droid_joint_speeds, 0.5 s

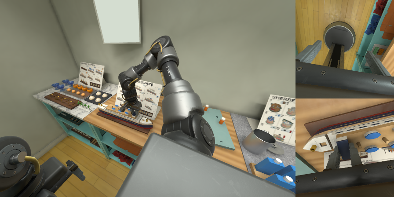R joints -46 125 19 117 -59 1 46, 413 -507 121, 1 -17 -98, 100 6 0, 23. L joints 124 -3 -92 123 -67 26 -138, 316 -20 268, 0 0 -100, 0 -100 0, 110. Torso joints 738. Base. Head -63 35. Camera 90 -78 630, 37 -73 -58, -89 -45 0

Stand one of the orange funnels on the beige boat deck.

[0.03, 0.01, 0.00, 0.00, -0.02, 0.02, 0.02, 0.69, 0.00, 0.00, 0.00, 0.00, 0.00, 0.00, 0.00, 0.00, 0.000, 0.000, 0.000, 0.000, 0.00, 0.00]
